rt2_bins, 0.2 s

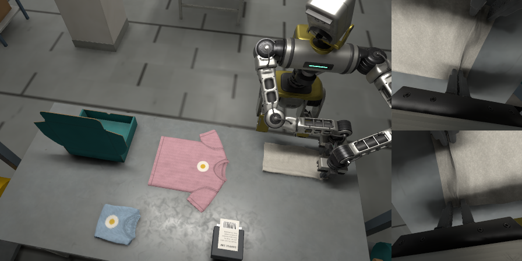R 304 146 14, 2 0 -100, -2 -100 0, 19. L 427 129 14, 1 0 -100, 2 100 0, 2. Base. Camera 1023 -381 1207, -53 -8 -84, -15 99 0

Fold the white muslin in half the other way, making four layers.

0 128 127 128 128 128 128 215 128 128 128 128 128 128 255 128 128 128
